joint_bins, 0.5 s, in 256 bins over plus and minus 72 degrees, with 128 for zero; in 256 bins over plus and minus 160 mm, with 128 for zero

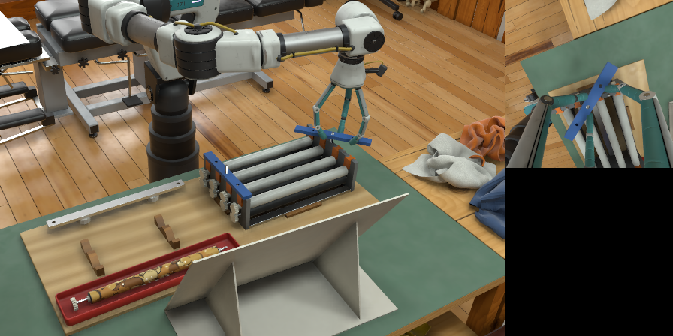R joints 103 -7 -87 67 -86 94 -57, 510 221 122, 0 0 -100, 65 -76 0, 46, tips 0 -8 200, 35 20 199, -33 22 199. Torso joints 247. Base. Camera 1524 -677 958, -69 44 -58, 51 86 4

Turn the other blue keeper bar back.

129 130 126 129 130 126 183 45 128 128 128 128 128 128 128 128 128 129 128 128 128
